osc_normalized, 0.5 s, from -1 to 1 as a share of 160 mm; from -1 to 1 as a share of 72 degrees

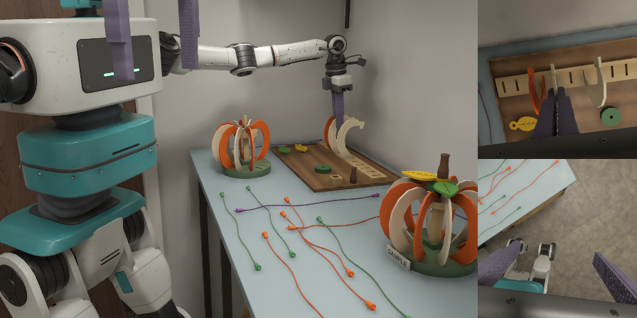R 397 -191 404, 0 0 -100, 0 -100 0, 128. L 382 745 121, 8 7 -99, 65 -76 0, 3. Base. Camera 770 -661 459, -46 84 -30, 88 47 -2

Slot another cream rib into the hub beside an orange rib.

[0.000, 0.000, 0.000, 0.000, 0.000, 0.000, -1.00, -0.001, -0.003, 0.109, -0.001, 0.001, -0.011, 1.00, 0.000, 0.000, 0.000]
